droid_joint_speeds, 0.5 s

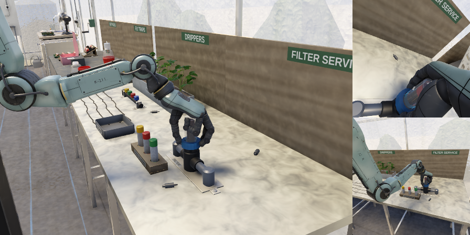R joints -24 6 97 -9 -67 15, 586 211 106, 0 0 -100, 99 16 0, 51, tips 19 20 148, 31 90 150, 8 90 150, -14 52 68. Torso joints 832. Base. Camera 811 -627 500, -29 89 -35, 96 29 -5

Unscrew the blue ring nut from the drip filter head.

[0.30, 0.10, -0.13, 0.89, -0.09, -1.48, 0.69, 0.002, 0.010, -0.002, 0.000, -0.007, -0.001, 0.000, -0.007, -0.002, 0.000, 0.000, 0.000, 0.000, 0.000, 0.000, 0.000]
